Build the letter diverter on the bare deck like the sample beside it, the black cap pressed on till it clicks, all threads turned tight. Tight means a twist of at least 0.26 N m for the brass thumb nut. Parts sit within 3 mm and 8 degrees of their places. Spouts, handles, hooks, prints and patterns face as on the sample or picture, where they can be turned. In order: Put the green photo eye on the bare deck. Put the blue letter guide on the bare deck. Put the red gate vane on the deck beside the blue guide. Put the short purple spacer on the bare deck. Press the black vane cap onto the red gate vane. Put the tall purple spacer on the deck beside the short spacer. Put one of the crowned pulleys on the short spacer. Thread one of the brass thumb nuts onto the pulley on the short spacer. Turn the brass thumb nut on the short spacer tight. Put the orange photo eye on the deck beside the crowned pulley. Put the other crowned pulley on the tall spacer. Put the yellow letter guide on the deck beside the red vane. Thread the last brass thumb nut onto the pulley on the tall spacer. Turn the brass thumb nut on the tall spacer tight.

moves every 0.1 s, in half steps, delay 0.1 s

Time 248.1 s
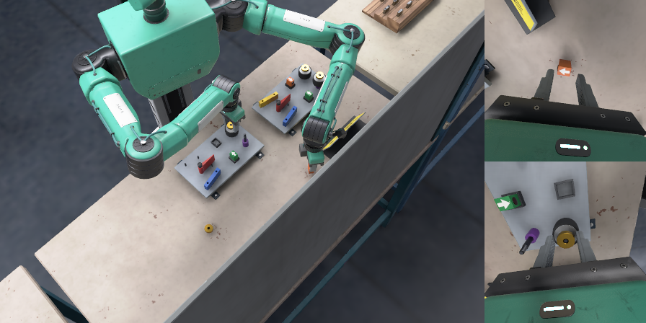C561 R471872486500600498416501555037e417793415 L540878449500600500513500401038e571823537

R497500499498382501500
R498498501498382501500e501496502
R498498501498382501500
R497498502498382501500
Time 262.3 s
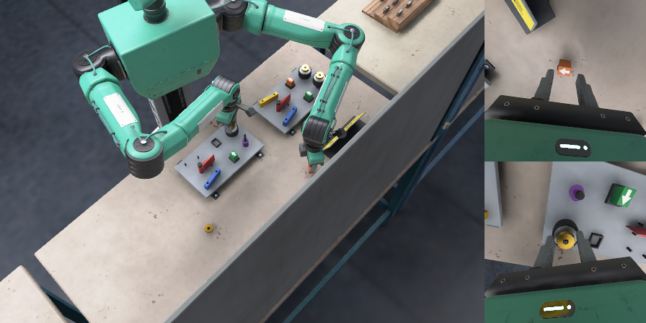C561 R471873486500600499479499402037e417793415 L540878449500600500513500401038e571823537

hold
hold
hold
R498500501500502500500
R498500501500514500494
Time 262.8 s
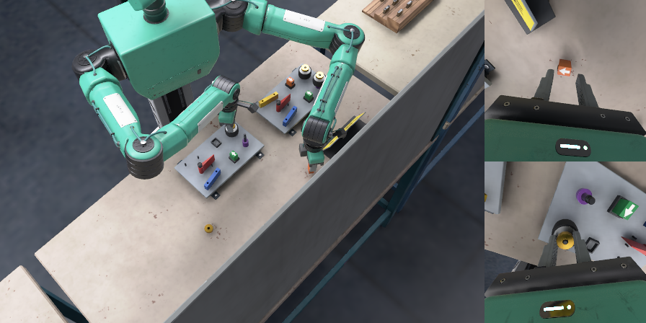C561 R471873486500600499483499401027e417793415 L540878449500600500513500401038e571823537

R498500501500532500500
R498500501500564500500
R497500502501594497500e500498500
R497500502501608497500
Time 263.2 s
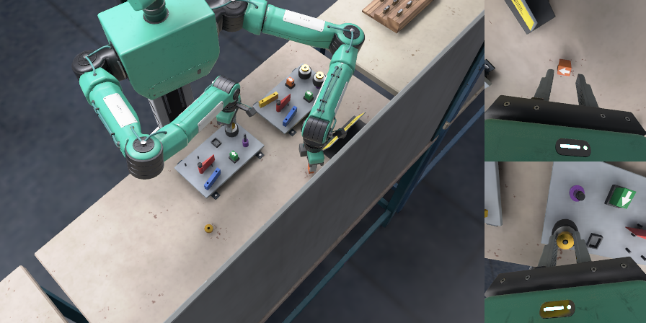C561 R471873486500600499441499419027e417793416 L540878449500600500513500401038e571823537

R497500502502612499500
R498500501501612497500
R498500501501612497500e496498498
R498500501502610496500
